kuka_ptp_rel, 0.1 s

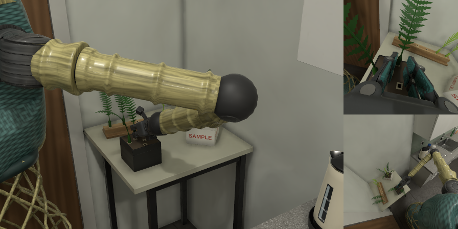R joints 77 62 60 124 -17 3 77, 555 -97 136, 31 81 -50, 94 -35 0, 25. Torso joints 835. Base. Camera -433 -1130 893, 68 59 -44, 64 -76 -3

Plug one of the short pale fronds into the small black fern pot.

PTP_REL {A1 -1.89, A2 0.84, A3 2.68, A4 -0.31, A5 0.41, A6 0.76, A7 0.69}
GRIP(29.8)
